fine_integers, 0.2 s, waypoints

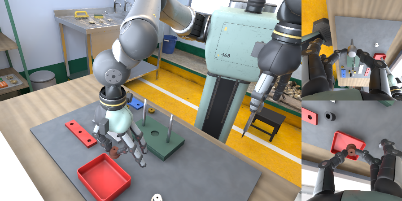R 682 -281 130, -1 0 -100, -9 100 0, 16, tips 0 -18 145, 23 78 145, 0 15 146, -23 87 141. L 543 32 296, 1 -1 -100, 93 -38 1, 20, tips 0 21 145, 23 -78 145, 0 -17 146, -23 -78 145. Base. Camera 1009 -86 532, -80 -26 -54, -36 93 8
68160,-28102,13026,1433,-31258,33,1619,0,-1846,14466,2303,7822,14458,0,1543,14631,-2303,8742,14100,54251,3222,29607,25987,17445,30,2020,0,2058,14460,2303,-7794,14475,0,-1732,14619,-2303,-7796,14474,0,0,0

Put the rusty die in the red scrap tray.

70219,-28539,9911,411,-31359,-36,165,0,-605,13982,2303,7711,14495,0,-359,13834,-2303,8731,14107,54281,3255,29615,25989,17444,18,528,0,764,13964,2303,-7882,14461,0,241,13738,-2303,-7883,14459,0,30,5
